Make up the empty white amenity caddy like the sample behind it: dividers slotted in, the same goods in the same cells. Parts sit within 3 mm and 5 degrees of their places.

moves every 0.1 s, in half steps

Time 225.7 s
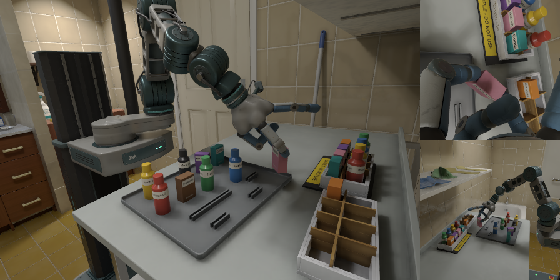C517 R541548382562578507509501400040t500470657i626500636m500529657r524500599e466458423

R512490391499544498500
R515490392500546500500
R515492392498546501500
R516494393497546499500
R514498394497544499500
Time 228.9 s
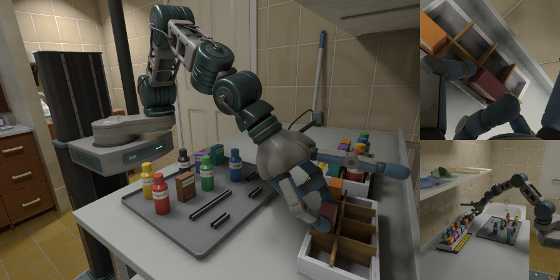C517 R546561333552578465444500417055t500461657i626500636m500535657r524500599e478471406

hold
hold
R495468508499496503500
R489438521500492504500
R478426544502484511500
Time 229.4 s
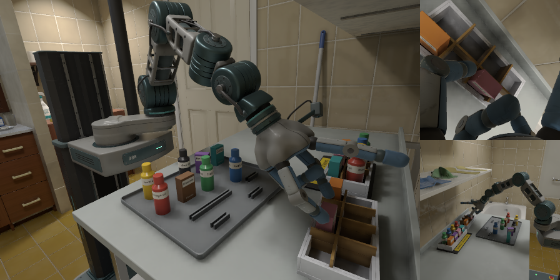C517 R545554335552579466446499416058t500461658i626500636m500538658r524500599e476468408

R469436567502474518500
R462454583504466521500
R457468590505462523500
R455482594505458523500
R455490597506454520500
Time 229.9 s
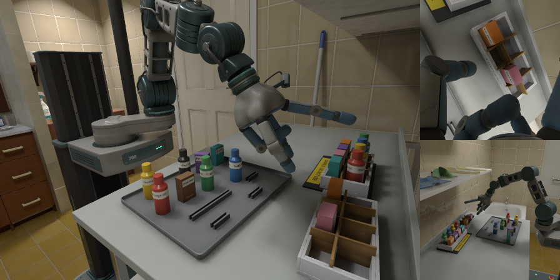C517 R535543356545588482474494404058t500461658i626500636m500538658r524500599e469457421

R455494597507454519500
R453498595509454518500
R453500595510452515500
R455500597510450512500
R455498597511450510500
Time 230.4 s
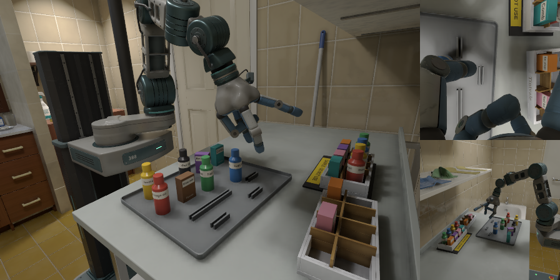C517 R523542382535594505516499401058t500461658i626500636m500538658r524500599e463452431

R455500597513452509500
R453500595513452506500
R453502595514450503500
R455508597514450503500
R456514596514452500500e492502524
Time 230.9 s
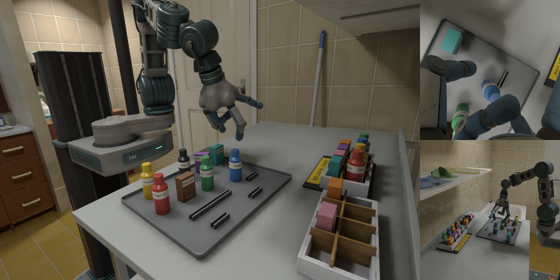C517 R511543408524593527557509418058t500461658i626500636m500538658r524500599e459449439

R456526591516454499500e492510514
R459538585517458497500e495508508
R472548560512470497500e504506495
R483550534506482499500
R491532515503492501500
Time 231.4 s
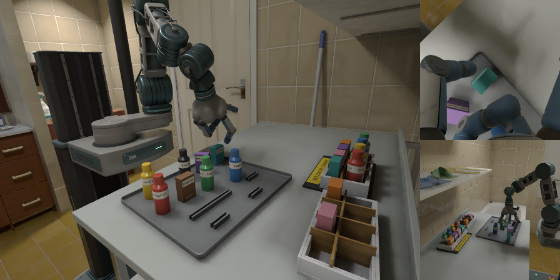C517 R502553427515589543580515441058t500461658i626500636m500538658r524500599e458451441

R496512505
hold
hold
hold
hold
R501518497
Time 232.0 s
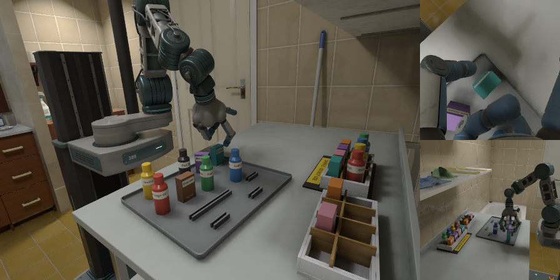C517 R502554428514589544580516442058t500461658i626500636m500538658r524500599e459452440

R501534497
R499534498
R500524500
R500514500
hold
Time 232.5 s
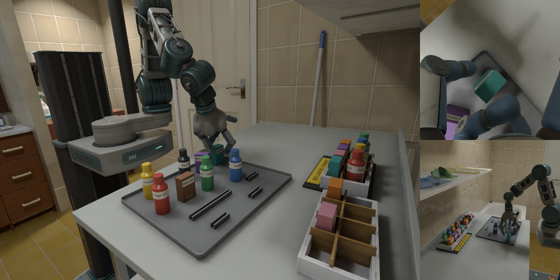C517 R502561427514589544580516442058t500461658i626500636m500538658r524500599e461454436

hold
hold
Rt500503502m500497501
hold
Rt500503502
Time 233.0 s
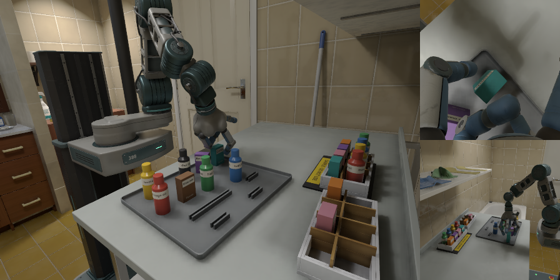C517 R502561427514589544580516442055t500463659i626500636m500537658r524500599e461454436

Rt500505501m500497501
Rt500506500
Rt500507499m500497501
Rt500508499
Rt500508499m500497501
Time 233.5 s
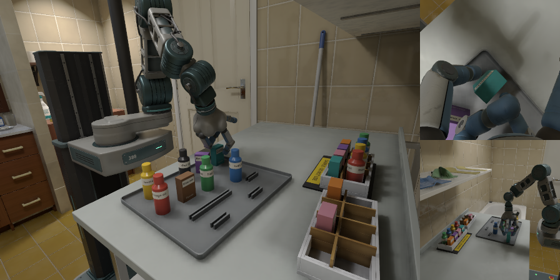C517 R502561427514589544580516442042t500472659i626500636m500533660r524500599e461454436

Rt500507498m500497500
Rt500505499m500496500
Rt500503499m500496500
Rm500496500
Rm500495499
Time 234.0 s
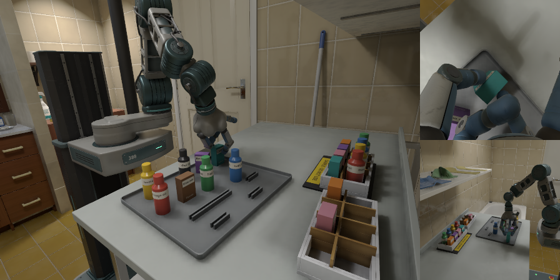C517 R502561427514589544580516442029t500479658i626500636m500528660r524500599e461454436

Rm500495499
Rm500495499
Rm500495499
Rm500495499
Rm500495499
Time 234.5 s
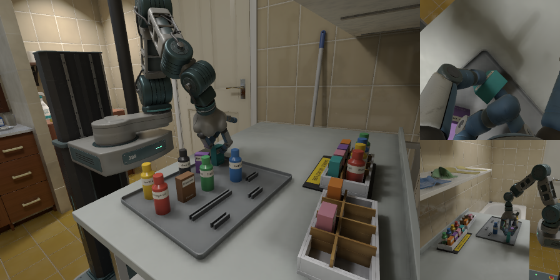C517 R502561427514589544580516442023t500479658i626500636m500521659r524500599e461454436

Rt500501500m500494498
Rm500493497
Rt500503499
Rt500504498m500494497
Rt500505498m500494497
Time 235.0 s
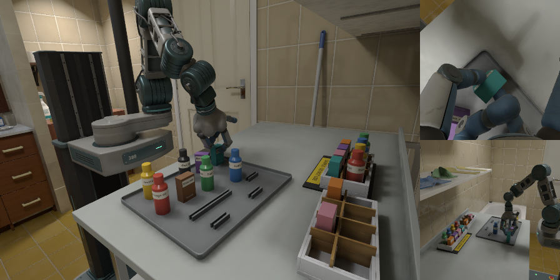C517 R502561427514589544580516442021t500479658i626500636m500519658r524500599e461454436

Rt500506497
R500496500
R500476500
R500454500
R500426500
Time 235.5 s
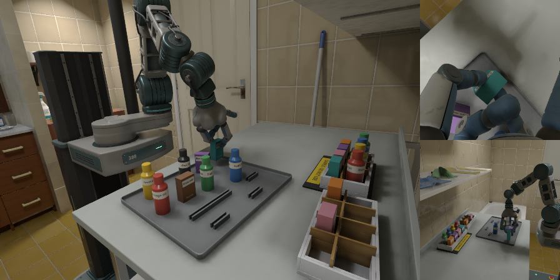C517 R502554427515589544580516442020t500481657i626500636m500520658r524500599e460452439

R501406497502502499500
R497402483502514496500
R491410468504530491500
R489428455504542488500
R489448448505548485500
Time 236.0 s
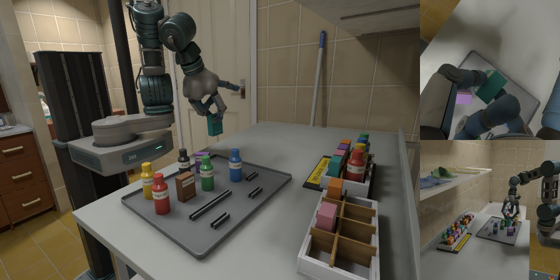C517 R501533422527587540568512428020t500481657i626500636m500520658r524500599e453447446

R493464443506550487500
R493474440505550490500
R497482438504550491500
R497486438502552492500
R498492437503552493500
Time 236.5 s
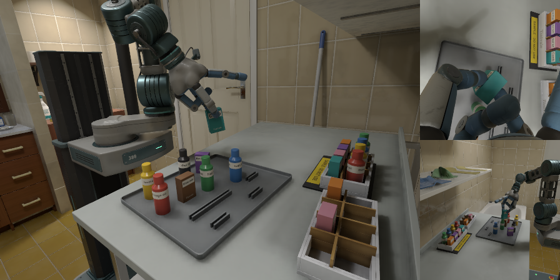C517 R500526404553582522525509404020t500481657i626500636m500520658r524500599e452447446

R500496436503550493500
R504502434504550495500
R502506432504552495500
R504510431504552495500
R506512430504552495500
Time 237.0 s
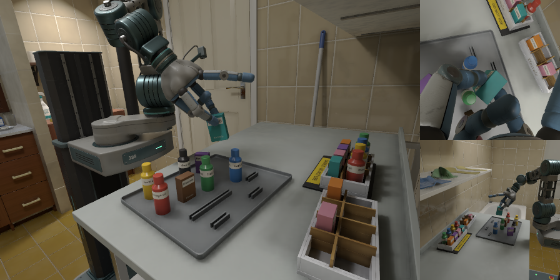C517 R501527385561579498479514403020t500481657i626500636m500520658r524500599e453447445

R508518429504550495500
R508520429503550493500
R510522430503552493500
R510524430503552493500
R513526430503552493500
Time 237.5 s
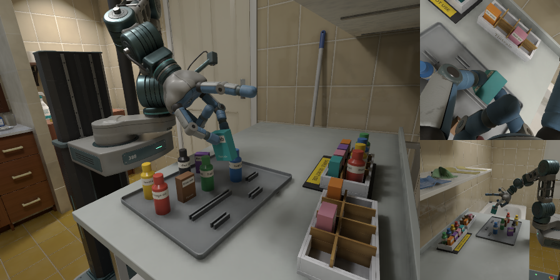C517 R503532368560577476442520421020t500481657i626500636m500520658r524500599e453447441

R516524431503552493500
R520524433502550496500
R524522433502550496500
R528522435502552496500
R532522438501552497500e535518476
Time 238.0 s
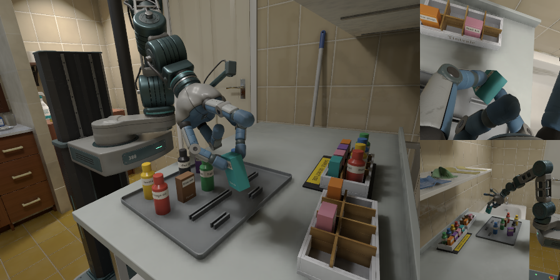C517 R508539347544576452412526460020t500481657i626500636m500520658r524500599e457448433

R538520441502552499500e545524474
R545518444503552501500
R551518447505552504500
R559518451508550505500
R569514456510550505500
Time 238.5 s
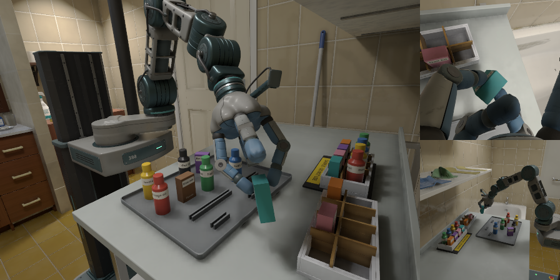C517 R520544332517579442403525506020t500481657i626500636m500520658r524500599e472456423

R576512459513550506500
R581512463516548507500
R580512466515546505500
R566514473514538503500
R548516479510528501500
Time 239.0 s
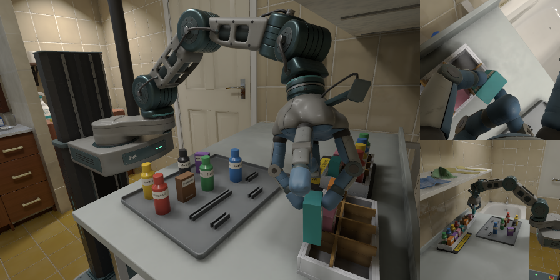C517 R536548324493587451412518544020t500481657i626500636m500520658r524500599e496475406

R526508489504514500500
hold
R503498501
hold
hold
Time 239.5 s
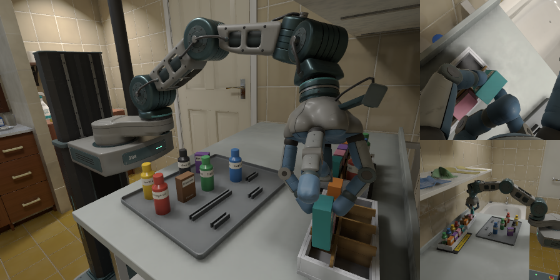C517 R540549322490588453415517550020t500481657i626500636m500520658r524500599e500481401

R502500499502502503500
R504504500503504505500
R505516497506504506500
R503526498506504506500
R500538500503504505500
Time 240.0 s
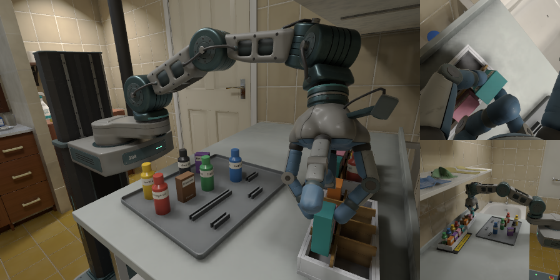C517 R541553322485589457416511554020t500481657i626500636m500520658r524500599e504488396

R500544500
R501538502
R501526502
R500514500
R500504500
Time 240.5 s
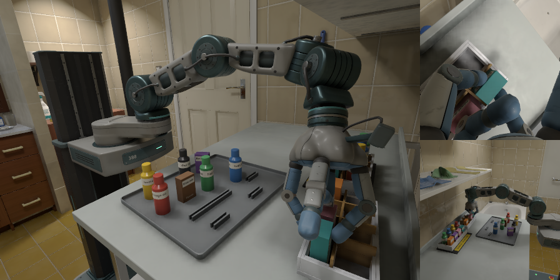C517 R541560322483589457417510554020t500481657i626500636m500520658r524500599e505491396

hold
hold
hold
hold
Rt500496499m500503500
hold
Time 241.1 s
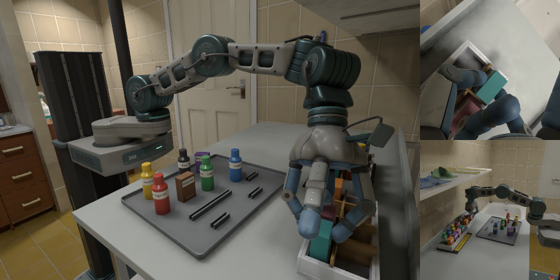C517 R541560322484589457416510554021t500480656i626500636m500521658r524500599e505491396

hold
Rt500495501m500503500
hold
Rm500503499
Rt500499501
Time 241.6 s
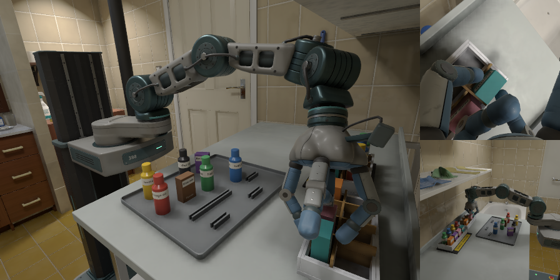C517 R541560322484589457416510554031t500474657i626500636m500524658r524500599e505491396

hold
hold
R500474500
R500448500
R496440498500498500500e488478489
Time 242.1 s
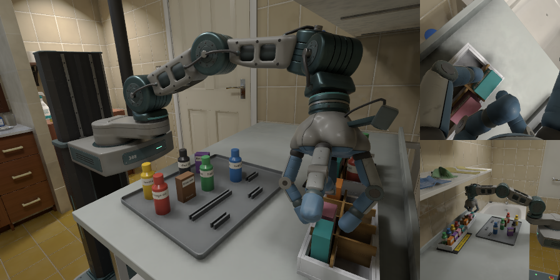C517 R541553322484589457416511554034t500473657i626500636m500526657r524500599e505490395

R491460501496492498500e476440518
R486480518494486494500
R483488534495484492500
R483488529496484490500
R482488521496484490500
